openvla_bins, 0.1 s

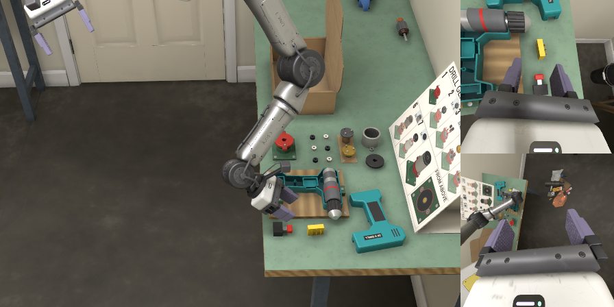R -356 -254 1464, 47 85 24, -87 50 -5, 94. L 159 144 1785, 80 52 29, -20 70 -69, 53. Base. Camera 1453, -3 -71 -71

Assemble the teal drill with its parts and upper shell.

128 128 128 128 128 128 255 123 131 128 129 123 120 143 128 128 128
